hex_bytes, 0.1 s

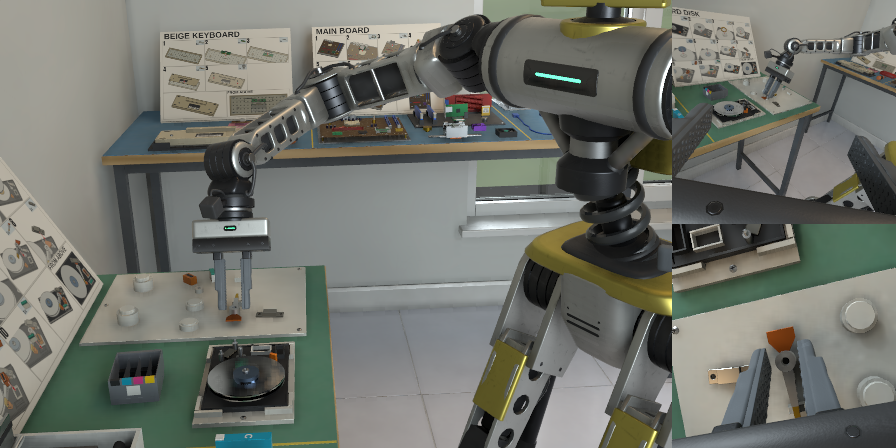R -163 495 1014, 2 91 -42, -100 0 -4, 23. L 310 253 618, -73 10 67, 68 3 73, 110. Base. Camera 1327, -1 35 94, 100 3 0

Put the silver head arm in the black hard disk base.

800800800800800800EA9800800800800800800000800800800
